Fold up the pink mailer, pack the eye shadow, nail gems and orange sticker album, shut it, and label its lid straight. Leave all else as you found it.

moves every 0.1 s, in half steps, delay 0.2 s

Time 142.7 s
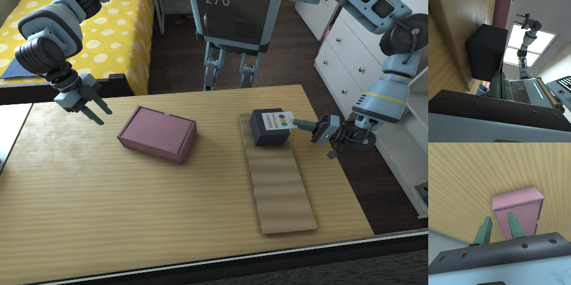C558 R415624351530595490530500595035e393574433 L573636358406506534494400502000e639573388

L509430503502498507500
L486426500502494507500
L460428498502486507500
L426444499502476504500e523474522
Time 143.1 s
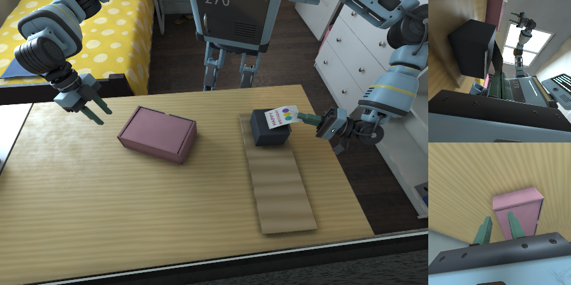C558 R415624351530595490530501595035e393574433 L574624358406503533497400501000e645567393

L398462500501468501500
L381482501501464501500
L373496498500460500500
L375504498500460500500
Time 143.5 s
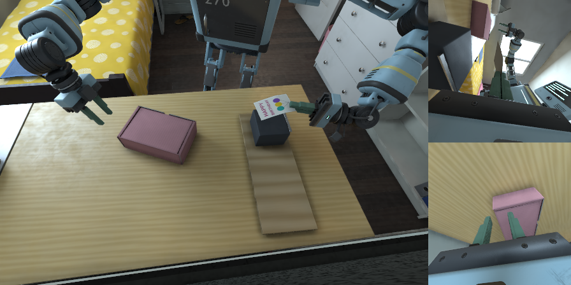C558 R415625351530595490530500595035e393574433 L559614358402500518500400500000e648564396

L380506499500462500500e471548478
L401508500500468500500e470556483
L422508501501474499500e473560494
L435508502501478499500e475568504
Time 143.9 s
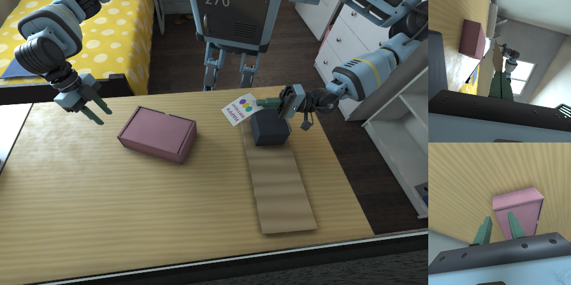C558 R415624351530595490530501595035e393574433 L529613358401499487501400501000e643574392

L438506502500480500500e472580512
L442508500500480500500e470590524
L450504500500482500500
L458504501500486500500
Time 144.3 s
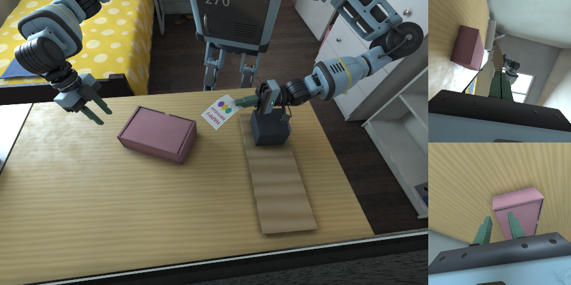C558 R415624351530595490530500595035e393574433 L515614358404500471500400500000e636590394

L456506500500486500500e460528484
L456508497500484500500e455510466
L450510497500482500500e446506458
L424518499500474500500e408520449
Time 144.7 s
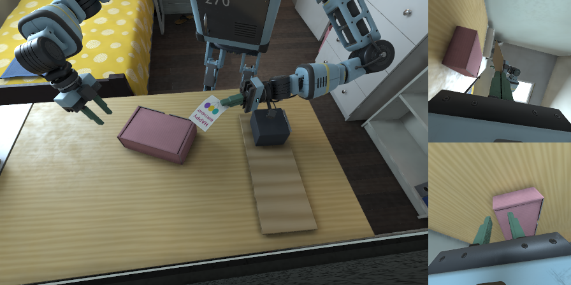C558 R415624351530595490530501595035e393574433 L505615358408499460501400500000e628598392

L392526500499466499500e361530440
L380534502500462497500e330526444
L381536504501462499500e319518462
L393534506500470500500e340522495
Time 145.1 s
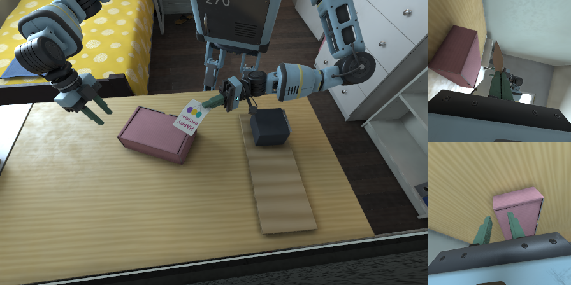C558 R415624351530595490530501595035e393574433 L486620358418499442501400501000e601603381

L403534510500478500500e368532524
L423534512e405528531
L442530512
L469518507
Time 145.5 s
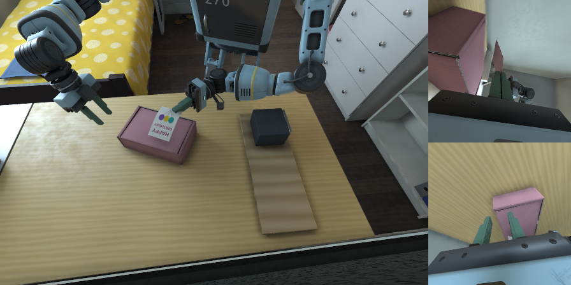C558 R415624351530595490530501595035e393574433 L466626360431499428500400501000e576607381

hold
L500500500
hold
R504502498 L500502500500498500500
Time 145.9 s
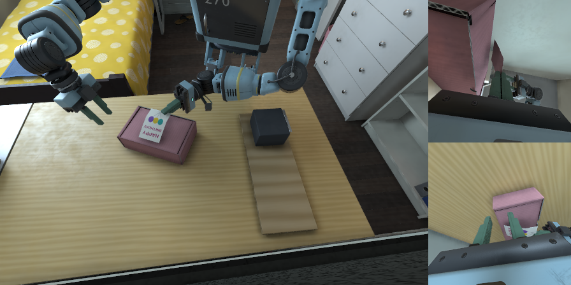C558 R415624351530595490530501595035e393574433 L458630361432499427500400501000e568610385

R529508486 L500510500
R557516474 L501518501
R580524462 L503522500
R589528458 L503520500
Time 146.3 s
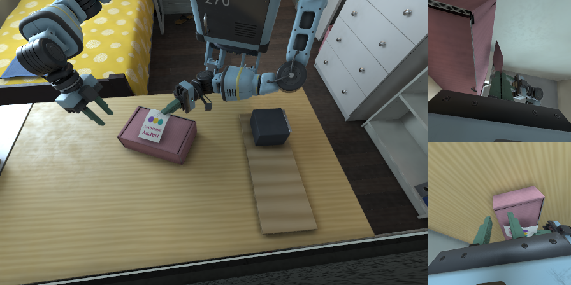C558 R419625349530595490530501595035e395575430 L458631361432499426500400501000e567611386

R595530458 L501512501
R589532461
R577536465 L500500500
R560540474
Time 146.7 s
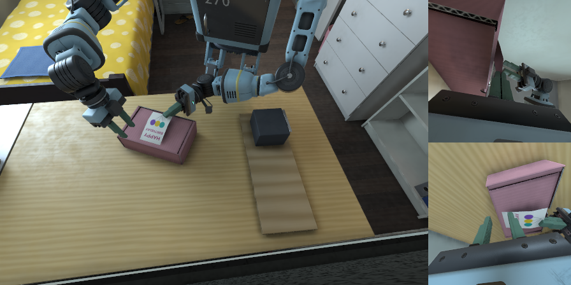C558 R436631341530595490530500595035e403578422 L458635362432499426500400501000e567612387

R534536485
R514530494e514506491 L499500501500498500510
R504518498500500500500 L499500501500498500509
hold
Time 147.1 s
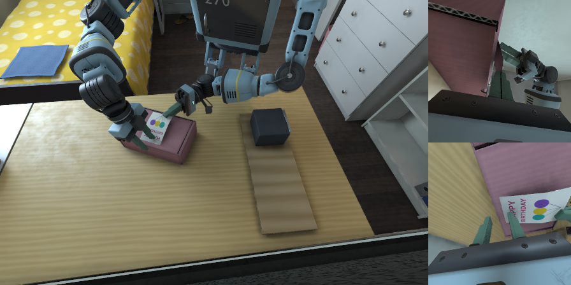C558 R449639335530595490530500595036e413582415 L458635361433500426500400500000e567612387

hold
L500500497
L503498497
L506496497
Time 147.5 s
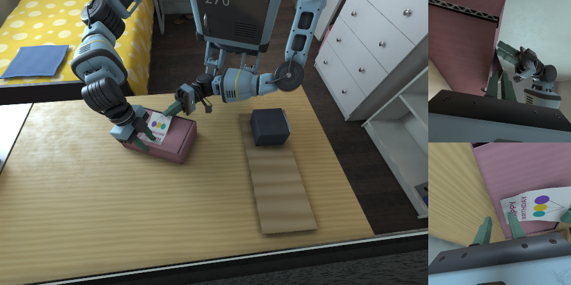C558 R449640335530595490530500595036e414582415 L458635362433499426500400501009e567612387

L515496495
L529496492
L546494486
L560490480e560484477
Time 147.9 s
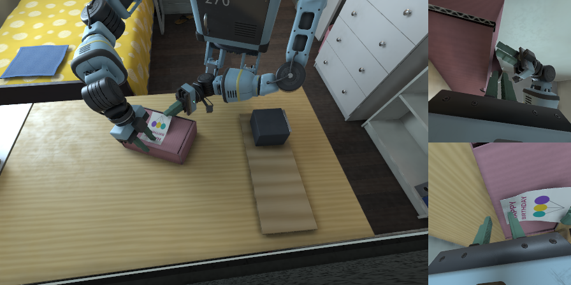C558 R449640335530595491530500595035e414582415 L460634362433499426500400501009e571612386

L571476468
R503508500 L577462460
R503488503 L579450457
R506468511 L579444459500500500505
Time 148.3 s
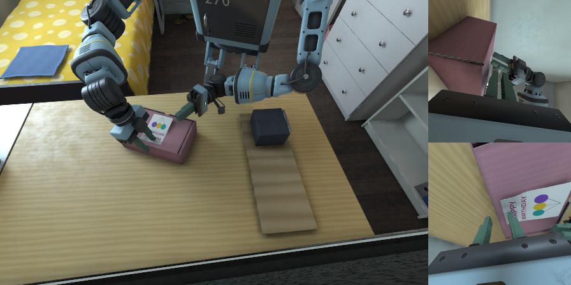C558 R449640335530595491530500595035e414582415 L474630356433499426500400501009e586607381

R511462538 L575434464
R519478565 L568432468500500500518e574442482
R521502572 L557436474
R519518562 L550440479500500500525e555444488
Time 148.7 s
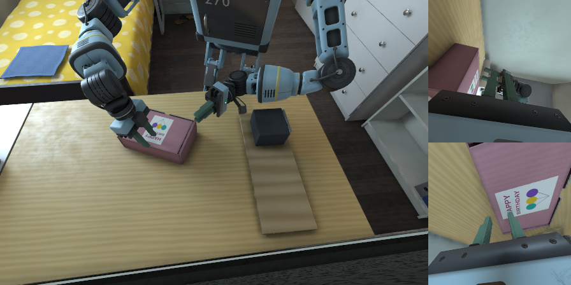C558 R451635339529595490530501595035e410581417 L489619349433500426500400500014e600599378

R511530535 L541452483e542452490
R505534513 L529464489e528458491
R501528501 L514484494e513476495
R500514500 Le504490498
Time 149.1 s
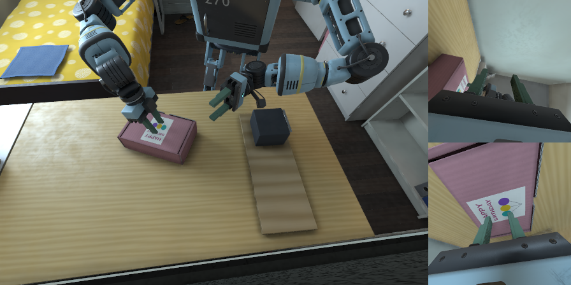C558 R455638351529595490530501595035e403585426 L501606344433500426500400500052e613585375

R500498503 L500502500
R503484508
R506482520
R509492531
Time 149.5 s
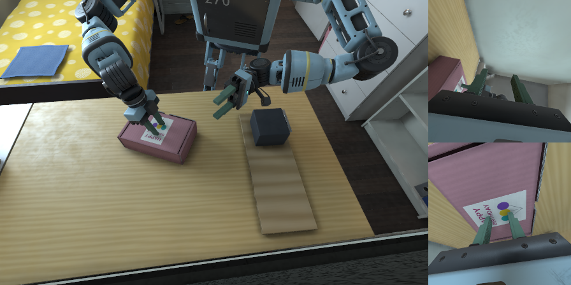C558 R455639352529595490530501595035e403585426 L503604343433500426500400500052e614584374

R506512525
R505522510
R501522501
R500514500
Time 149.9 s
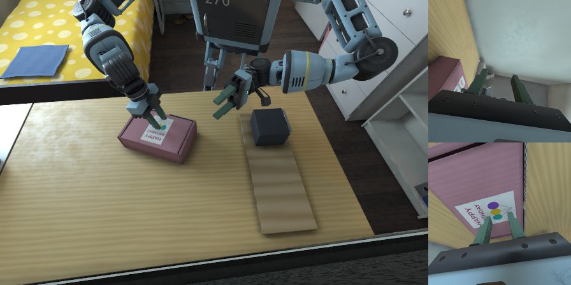C558 R456639357529595490530501595035e401586429 L503604343433500426500400500052e614584374

hold
L499502499
hold
hold
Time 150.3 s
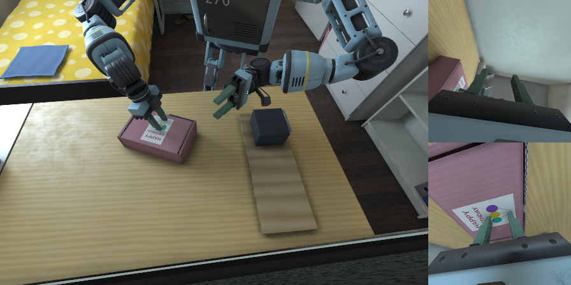C558 R456640357529595489530502595035e401586429 L503604344433500426500400500052e614584374

hold
hold
hold
L500502497
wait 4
R500510500
R500508500
R500506500
hold
R500504500
R500502500
R499496501503500500513 L499500499
R487472505e487480502
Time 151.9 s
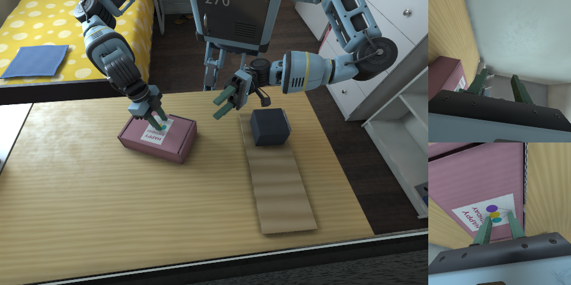C558 R456640357529595490530501595035e401586429 L503604343433500426500400500052e613584374

R472446509500500500519e473468511
R448436520e463464528
R429440529500500500510
R413448534
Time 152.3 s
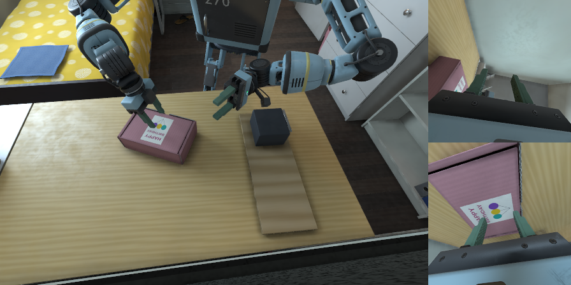C558 R450631359529595490530501595058e396581432 L502604343433500426500400500052e613584374

R408460537
R413464534
R429470529
R461484515
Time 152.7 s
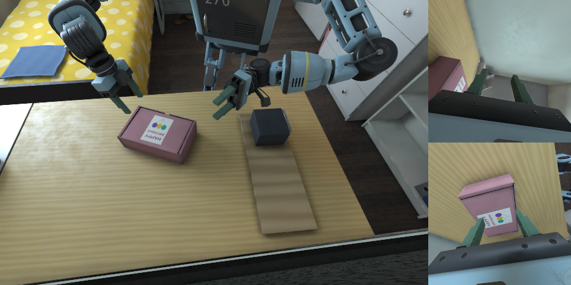C558 R433622366529595490531501595068e389576441 L502604343433500426500400500052e613584374

R487496505500500500503
R500500500
hold
hold
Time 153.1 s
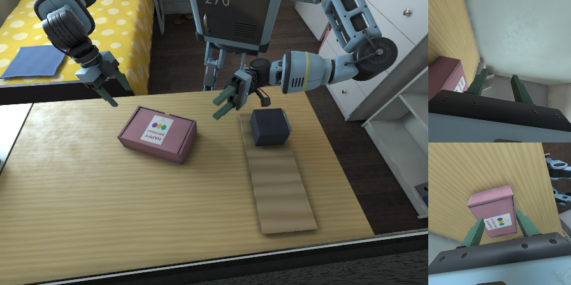C558 R426619369529595490530501595071e385573447 L502604343433500426500400500052e613584374

hold
hold
hold
hold
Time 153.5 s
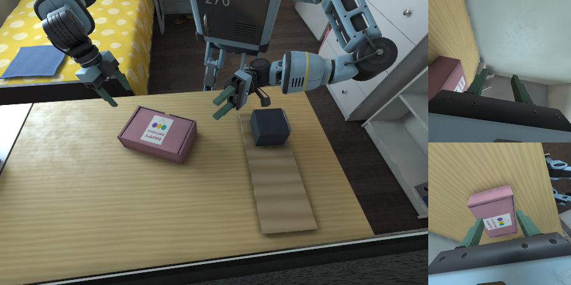C558 R426618369529595490530500595071e385573447 L502604343433500426500400500052e613584374

hold
hold
hold
hold
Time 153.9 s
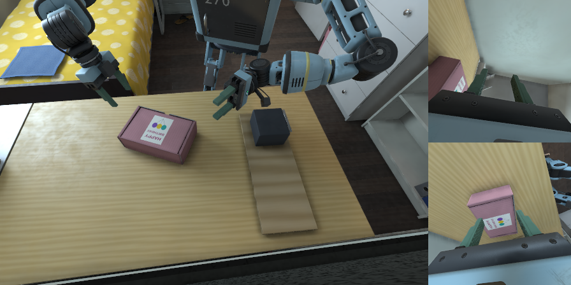C558 R426618369529595490531500595071e385573447 L502604343433500426500400500052e613584374

done
